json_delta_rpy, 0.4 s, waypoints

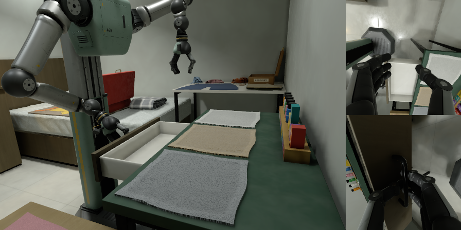R 266 -182 769, 76 1 -65, -65 -2 -76, 0, tips 0 -4 141, 23 3 146, 0 6 148, -23 3 146. L 404 173 1054, 0 0 -100, 100 1 0, 54, tips 0 37 145, 23 -35 146, 0 -35 147, -23 -35 146. Base. Camera 839 -923 1121, -41 88 -25, 91 41 -5

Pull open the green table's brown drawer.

{"right": {"position": {"x": -12.9, "y": 0.7, "z": 3.4}, "rotation": {"roll": -0.2, "pitch": 0.0, "yaw": -0.4}, "thumb": {"thumb_x": 0.0, "thumb_y": 12.3, "thumb_z": -7.3}, "index": {"index_x": 0.0, "index_y": -10.5, "index_z": -5.1}, "middle": {"middle_x": 0.0, "middle_y": -15.5, "middle_z": -7.4}, "ring": {"ring_x": 0.0, "ring_y": -8.8, "ring_z": -4.4}}, "left": {"position": {"x": -0.1, "y": 0.7, "z": -0.1}, "rotation": {"roll": -0.1, "pitch": 0.0, "yaw": 0.4}, "thumb": {"thumb_x": 0.0, "thumb_y": 0.3, "thumb_z": 0.0}, "index": {"index_x": 0.0, "index_y": -0.1, "index_z": 0.0}, "middle": {"middle_x": 0.0, "middle_y": 0.2, "middle_z": 0.0}, "ring": {"ring_x": 0.0, "ring_y": 0.5, "ring_z": 0.0}}, "base": {"forward": 0.3, "left": -0.2, "turn_left": 0.0}}
